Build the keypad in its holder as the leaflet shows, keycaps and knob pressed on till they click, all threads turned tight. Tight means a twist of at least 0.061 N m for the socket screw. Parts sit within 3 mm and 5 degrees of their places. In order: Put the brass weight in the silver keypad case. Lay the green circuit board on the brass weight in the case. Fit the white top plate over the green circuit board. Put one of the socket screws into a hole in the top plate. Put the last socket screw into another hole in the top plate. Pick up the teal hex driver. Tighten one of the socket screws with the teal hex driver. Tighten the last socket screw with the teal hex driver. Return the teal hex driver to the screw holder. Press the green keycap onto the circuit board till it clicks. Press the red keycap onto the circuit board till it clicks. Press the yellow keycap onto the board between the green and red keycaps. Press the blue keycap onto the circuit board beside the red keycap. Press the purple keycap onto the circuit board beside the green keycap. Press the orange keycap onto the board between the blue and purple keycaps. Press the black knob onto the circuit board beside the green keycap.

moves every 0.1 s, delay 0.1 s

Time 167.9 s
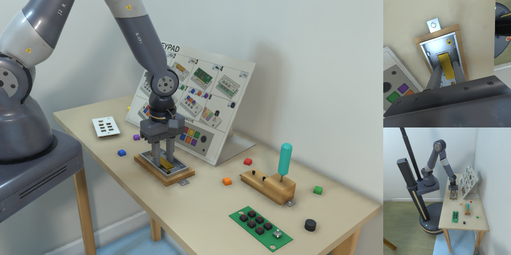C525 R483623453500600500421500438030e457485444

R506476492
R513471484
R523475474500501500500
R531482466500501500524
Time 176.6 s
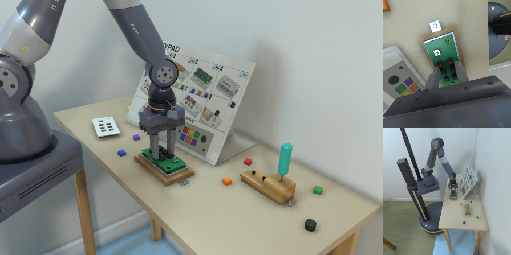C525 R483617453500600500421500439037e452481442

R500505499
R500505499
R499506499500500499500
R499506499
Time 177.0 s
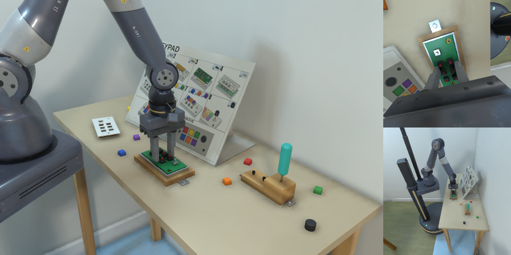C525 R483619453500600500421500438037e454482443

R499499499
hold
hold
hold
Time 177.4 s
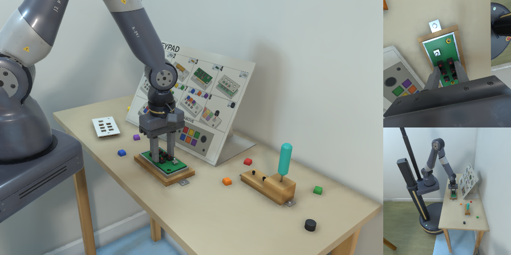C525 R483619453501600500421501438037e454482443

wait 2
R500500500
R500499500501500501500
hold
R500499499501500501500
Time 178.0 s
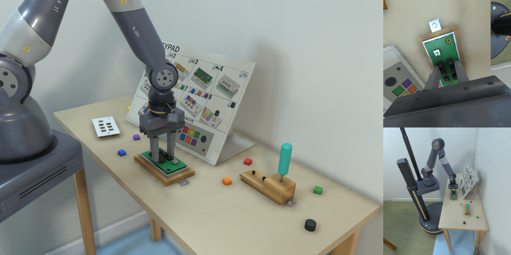C525 R483619453500600501421501438037e454482443

hold
R499502499501500500500
R499504499
R499504499
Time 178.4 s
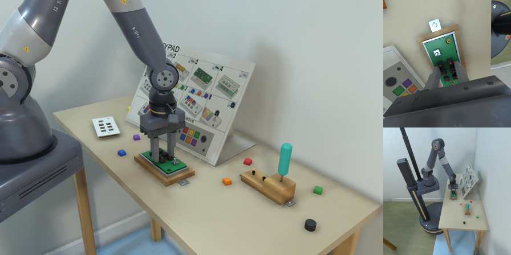C525 R483619453499600502421501438037e454482442

R500504499
R500504499
R500504499
hold
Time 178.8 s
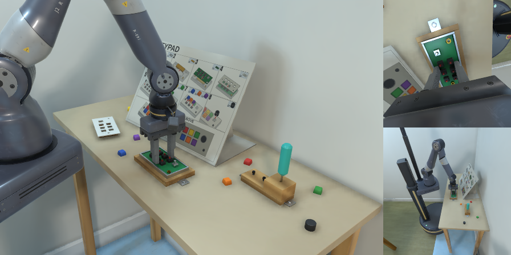C525 R483621453499600502421501438037e455483442

R499500499500500500500
hold
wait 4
R500501499500500500510
R500501499500500500503
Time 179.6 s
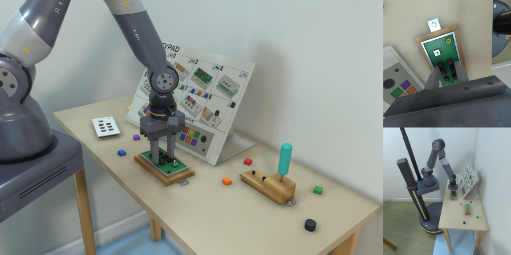C525 R483621453499600502421501438038e455483442

R500498500
R499493501
R495485504500501500500
R488475511500502500500
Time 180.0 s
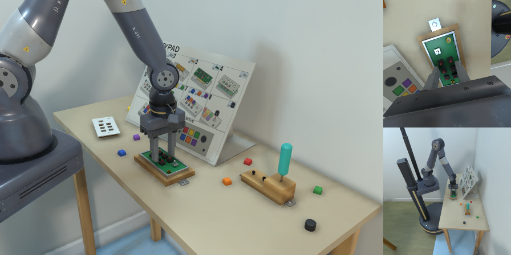C525 R483618454499600502421500439040e454482442

R480472521500503499540
R470478531500504499540
R463488538499505500540
R460493542499506501534
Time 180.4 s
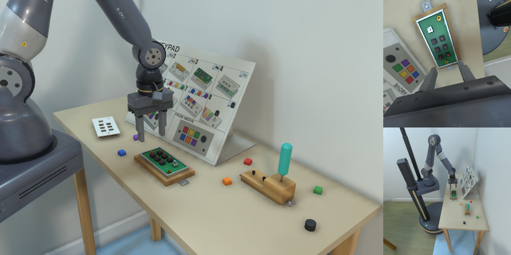C525 R473608465500600502418501443058e440475444

R459496544500507500500
R459497544500507500500
R459497544500506500500
R459497544500506500500
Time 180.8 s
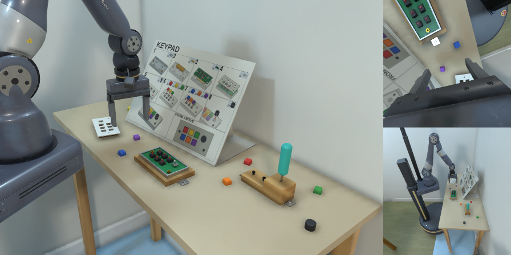C525 R455606484500600500413500451088e429473453

R459499544500506500500
R461502542500506501500
R464508538501506501500
R473517529501505500500
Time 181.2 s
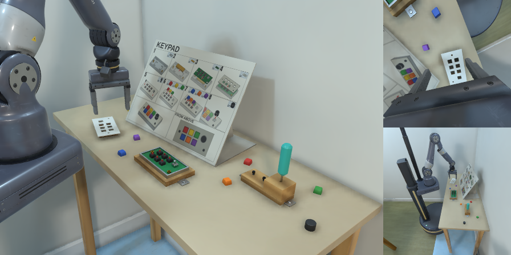C525 R438606503500600500409500459088e420474462

R482523520
R491521510
R497514503
R499507500
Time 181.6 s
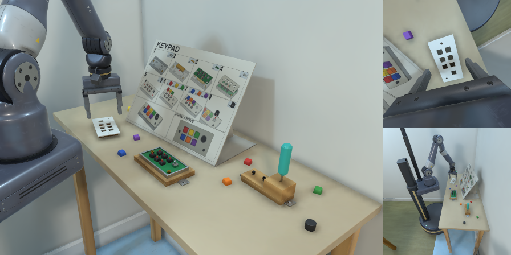C525 R432614510501600500407500462088e418479473

R499503499500501500500
hold
hold
hold
R500505500
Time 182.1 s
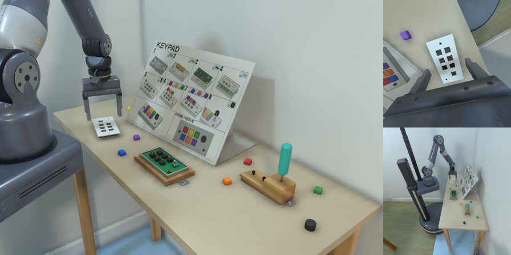C525 R431615510501600500407500463088e418480475

R500511501
R500516501
R499518500
R499515499
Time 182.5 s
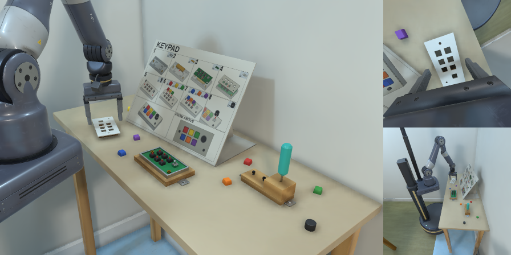C525 R431620511500600500407500463088e419483479

R500509499
R500504499
hold
hold
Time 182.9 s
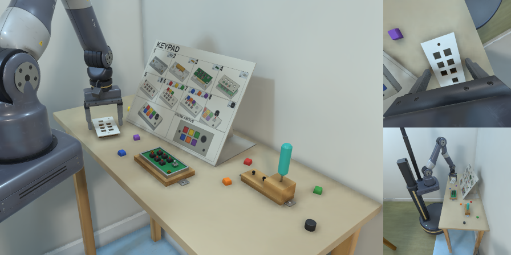C525 R431624511501600500407500463088e421486482

R500500499500500500490
hold
hold
hold
R500500499501500500487
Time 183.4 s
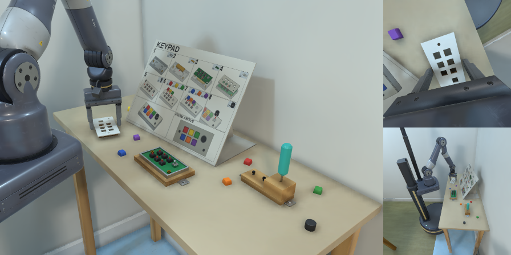C525 R431624511500600500407500463078e421486482

hold
R500500499500500500500
hold
R499500499500500500494
hold
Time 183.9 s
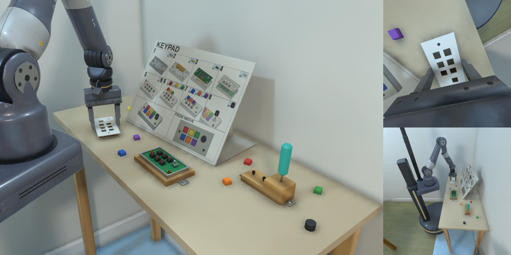C525 R431624511500600500407501463070e421486482

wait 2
R501494498500498500500
R503485496500495500500
R508477490500486500500
R513473484500475501500
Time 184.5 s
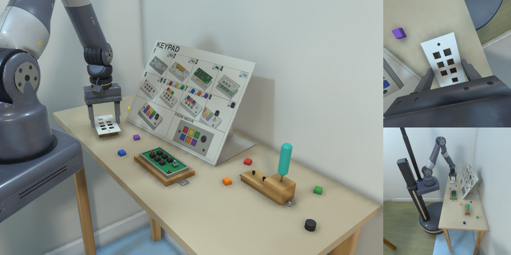C525 R432621511501600500408501460070e420484479

R518477479500465501500
R522485475500459500500
R523492473500456500500
R524495472500455500500
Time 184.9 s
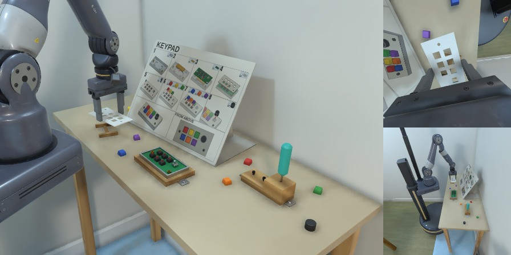C525 R439611502500600500438500422070e422477468

R524497473500455500500
R523497473500454500500
R523497473500454500500
R523496473500455500500
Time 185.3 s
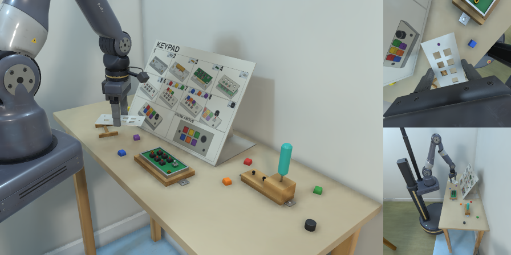C525 R450609491500600500501500400070e427475460

R523496473500456500500
R523497473500455499500
R524497473500454499500
R524497473500454500500
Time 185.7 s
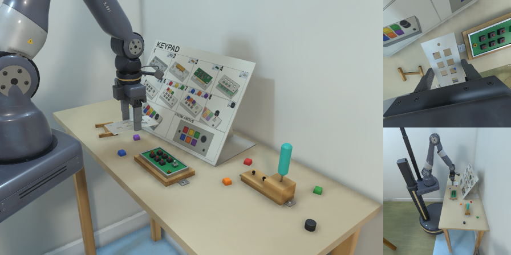C525 R460608479500600500563500422070e432473453

R524496473500455500500
R523496473500455500500
R523497473500455500500
R523498473500455500500
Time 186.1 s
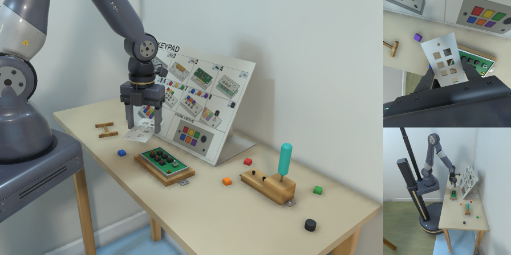C525 R470606467500600500598500479070e436473446

R522503474500456499500
R521509475500459499500
R517518480500467500500
R511523486500477500500
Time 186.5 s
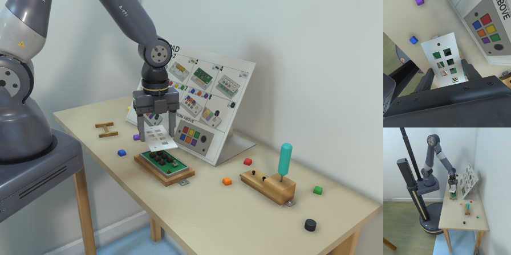C525 R480607456500600500591500542070e442475441

R505521493500487500500
R502514497
R500507499
hold
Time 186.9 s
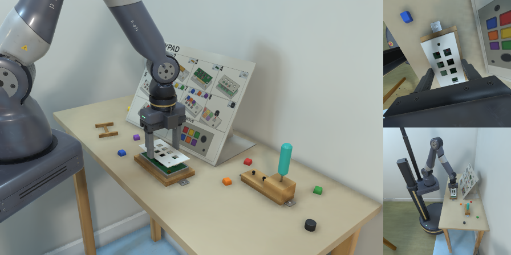C525 R484616453499600500579501561070e451480442

hold
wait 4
R499501499
R499503499
R499504499501501499500
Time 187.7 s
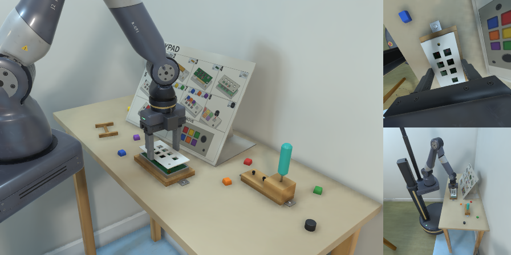C525 R484616453500600500579500561070e451480442

R499505500
R499505499500500500500
R500505499
R500506499
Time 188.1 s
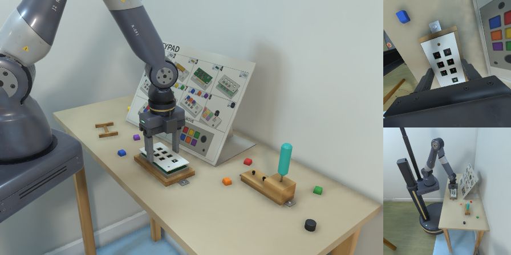C525 R483618453500600500579500561070e453481442

R499506499
R499505499
R500504499
R500503500
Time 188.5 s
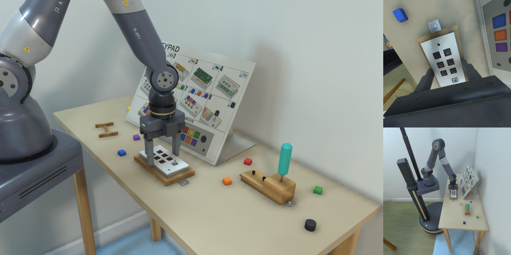C525 R483620453500600500579500561070e455483443

R499500499
R499500499
hold
hold
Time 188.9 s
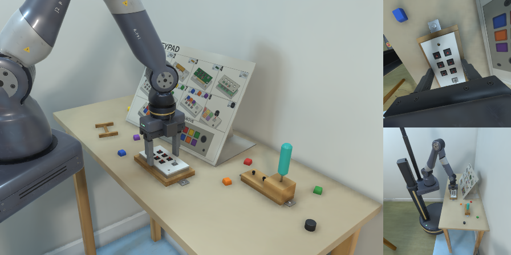C525 R483620453500600500579500561070e455483443

hold
hold
R500500499500500500510
R500500499500500500506
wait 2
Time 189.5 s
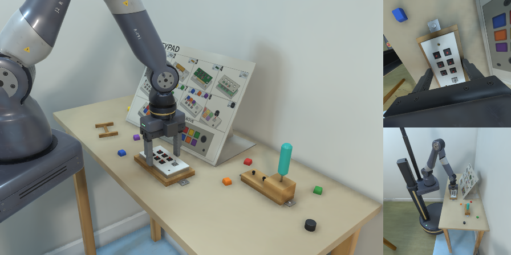C525 R484620453500600500579500561076e455483443

R499498499
R500492499
R505483498
R514473496500501500500
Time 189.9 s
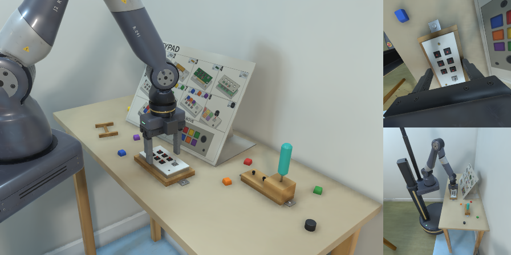C525 R484618453500600500579500561076e454482442

R526471492500503500460
R540476488500504500460
R550484486500504500460
R555492485500504500460
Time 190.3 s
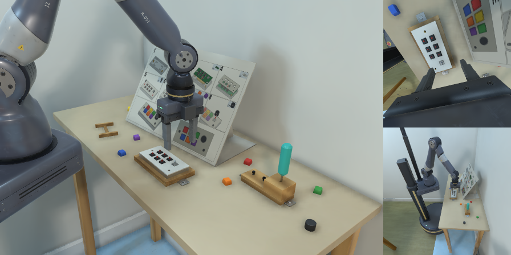C525 R498607449500600500582500557061e449478438

R556495484500504500466
R557495484500505500500
R556497485500505499500
R554501485500504499500
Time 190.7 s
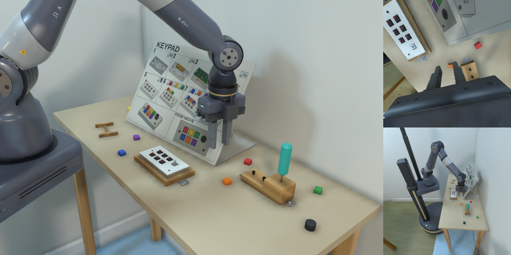C525 R523604442499600500586500551025e460486434

R546508487500504499500
R534518490500503499500
R521522494500502499500
R510518497
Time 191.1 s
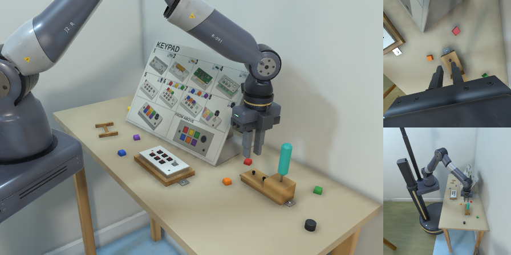C525 R541609438500600500588500547022e472498432

R503511498
R499506499
hold
hold
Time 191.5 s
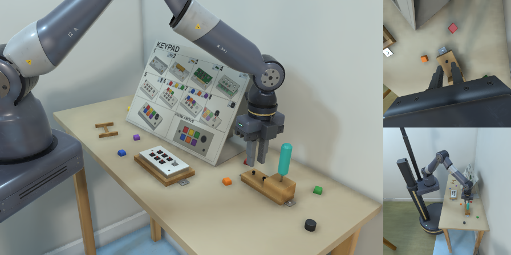C525 R542613437500600500588500547022e476502431

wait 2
R499504500
R499509501
R498513501
R498514501
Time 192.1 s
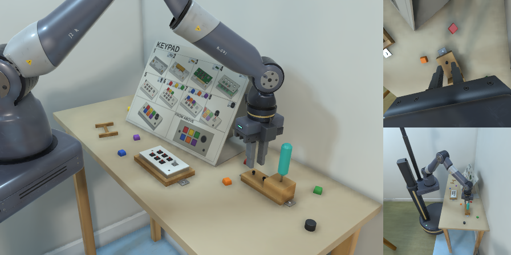C525 R542615437500600500588500547022e476503432

R499512500
R499507500
R499502499
hold
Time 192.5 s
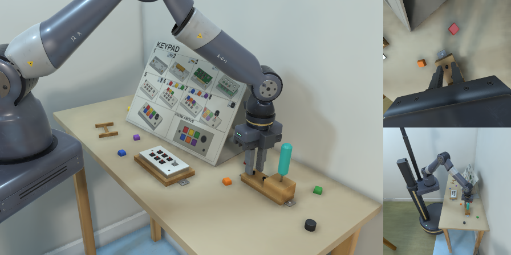C525 R542619438500600500588500547022e478505432

R499500499500500500494
hold
R499500500500500500490
hold
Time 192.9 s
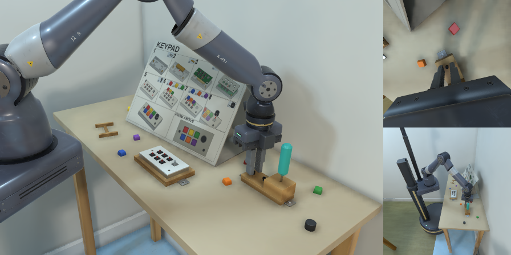C525 R542619438500600500588500547016e478506432

hold
hold
R499500499500500500497
hold
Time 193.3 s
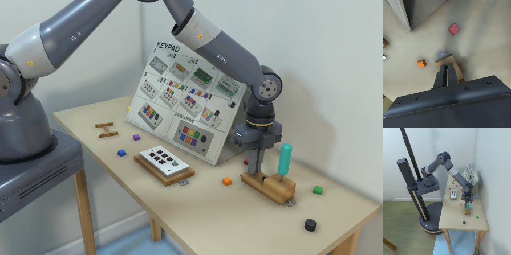C525 R542619438500600500588500547007e478506432

hold
R499495499
R497488499500499500500
R490477499500495500500
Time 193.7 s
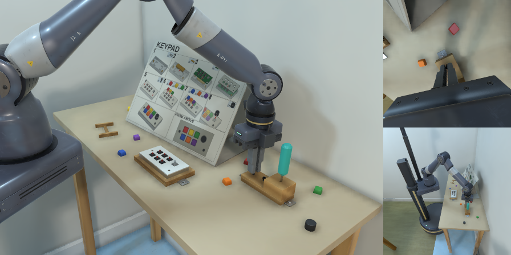C525 R542618438500600500588500547006e478505432

R480470500500490500500
R466472500501483500500
R454480500501478500500
R446488500500474500500
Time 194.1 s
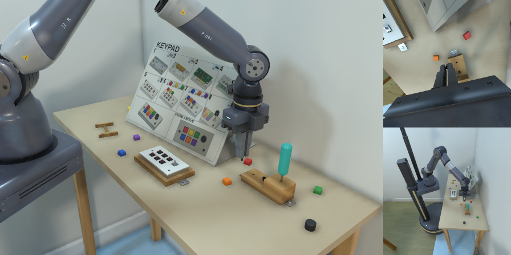C525 R531607438500600501578499563006e469494432

R443493500500472500500
R442496500500471500500
R444497500500472500500
R446502500500473501500
